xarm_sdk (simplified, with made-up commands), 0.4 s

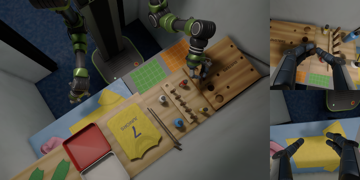R 320 -420 202, 0 0 -100, 0 100 0, 60, tips 0 -39 145, 12 38 146, -12 38 146. L 651 164 512, 62 9 -78, 7 -100 -6, 5, tips 0 9 144, 12 -12 145, -12 -13 146. Base. Camera 664 -231 1376, -16 10 -98, 57 82 0
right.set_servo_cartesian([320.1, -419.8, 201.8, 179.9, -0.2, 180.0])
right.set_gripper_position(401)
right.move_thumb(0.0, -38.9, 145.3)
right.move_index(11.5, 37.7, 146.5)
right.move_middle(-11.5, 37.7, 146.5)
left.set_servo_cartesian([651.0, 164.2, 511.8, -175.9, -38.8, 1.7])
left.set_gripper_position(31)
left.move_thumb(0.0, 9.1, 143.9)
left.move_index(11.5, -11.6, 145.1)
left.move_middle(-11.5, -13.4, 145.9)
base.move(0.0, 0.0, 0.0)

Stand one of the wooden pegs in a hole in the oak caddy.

right.set_servo_cartesian([320.0, -419.6, 201.9, 180.0, -0.2, 180.0])
right.set_gripper_position(404)
right.move_thumb(0.0, -39.1, 145.4)
right.move_index(11.5, 37.5, 146.6)
right.move_middle(-11.5, 37.5, 146.6)
left.set_servo_cartesian([702.3, 223.0, 502.6, -175.2, -38.7, 2.0])
left.set_gripper_position(0)
left.move_thumb(0.0, -1.2, 138.5)
left.move_index(11.5, -3.8, 142.3)
left.move_middle(-11.5, -1.6, 141.0)
base.move(-0.1, 0.0, 0.0)
